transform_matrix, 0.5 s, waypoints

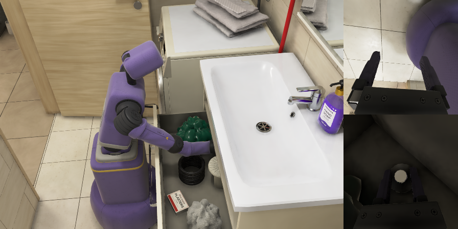R 554 17 23, 50 61 -62, 77 -64 0, 30. L 109 265 0, 0 0 -100, 0 -100 0, 68. Camera 261 -1129 1299, 2 74 -67, 100 -7 -5
right matrix: 0.395 0.771 0.500 0.554 0.475 -0.637 0.607 0.017 0.787 -0.003 -0.618 0.023; gripper: 0.030
left matrix: 1.000 0.000 -0.001 0.109 0.000 -1.000 -0.001 0.265 -0.001 0.001 -1.000 0.000; gripper: 0.068

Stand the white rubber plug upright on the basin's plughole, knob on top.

right matrix: 0.397 0.769 0.501 0.554 0.474 -0.639 0.606 0.017 0.786 -0.003 -0.618 0.023; gripper: 0.000
left matrix: 1.000 0.001 -0.002 0.109 0.001 -1.000 0.002 0.265 -0.002 -0.002 -1.000 0.000
